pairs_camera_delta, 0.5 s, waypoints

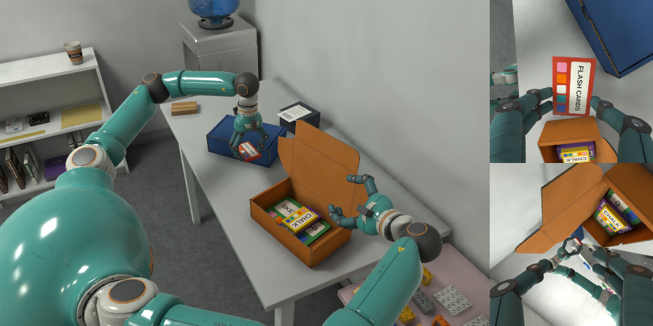R 232 75 903, -36 -29 89, -41 90 13, 63, tips 0 -41 146, 12 39 147, -12 40 146. L 14 -35 1231, 4 79 61, 89 -30 34, 52, tips 0 35 145, 12 -33 146, -12 -33 146. Base. Camera 855, -4 -79 -62

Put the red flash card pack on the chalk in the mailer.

R: position x=+1 y=+0 z=+0 grip=+1 thumb thumb_x=+0 thumb_y=+0 thumb_z=+0 index index_x=+0 index_y=+1 index_z=+0 middle middle_x=+0 middle_y=+0 middle_z=+1 | L: position x=+1 y=+0 z=+0 rotation rx=+0.0 ry=+0.0 rz=+0.1 grip=-15 thumb thumb_x=+0 thumb_y=-15 thumb_z=-3 index index_x=+0 index_y=+12 index_z=-2 middle middle_x=+0 middle_y=+12 middle_z=-2 | base forward=-10 left=-77 turn_left=+6.1
